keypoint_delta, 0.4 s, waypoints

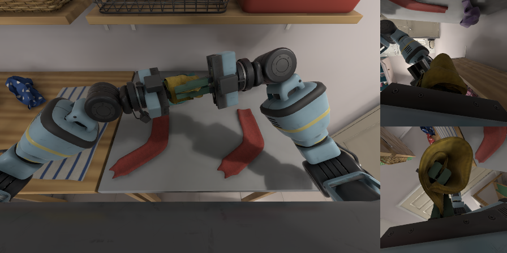R -21 227 247, -97 14 -21, 22 88 -43, 3. L 3 257 302, 94 7 34, -32 -24 92, 3. Base. Head 0 56. Camera 466, 0 83 56, 100 0 0

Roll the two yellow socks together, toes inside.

R500500500502504499500496504 L500498501502502496499500504 B500500500 E500499
